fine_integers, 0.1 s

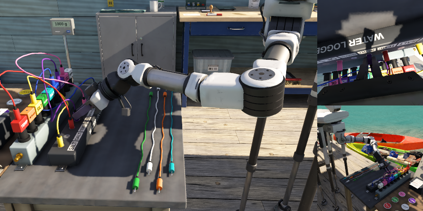R 883 -87 66, 74 -26 -61, 34 94 0, 13. Base. Camera 862 699 479, -26 -85 -46, -95 30 -1
88323,-8684,6573,3826,22061,-1858,1255,0,0,0

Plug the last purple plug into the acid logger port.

88419,-8713,6773,3824,22058,-1850,669,2,0,-1
